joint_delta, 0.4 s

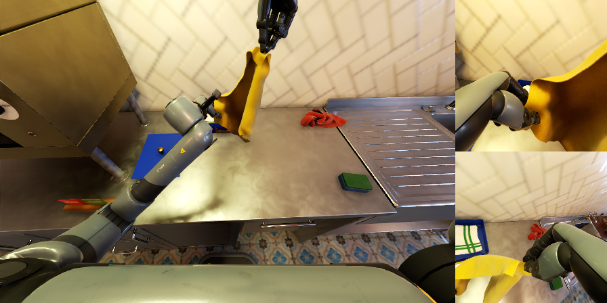R joints 136 51 -106 91 109 -93 102, 588 -98 1326, -11 11 -99, 67 -72 -15, 0, tips 17 44 123, 24 55 126, 6 44 121, -14 43 56. L joints 26 24 -34 123 2 -82 92, 588 39 1109, 37 -55 -74, -87 -48 -8, 0, tips 17 -36 125, 24 -50 125, 6 -48 125, -14 -42 56. Torso joints 717. Base. Head 0 52. Camera 126 0 1465, 62 0 -78, 0 -100 0

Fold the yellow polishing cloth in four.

R471557488573429617365500t505527486i498479491m500493495r500500500 L571565599491718418330500t505464483i499517492m500514491r500500500 B500500500
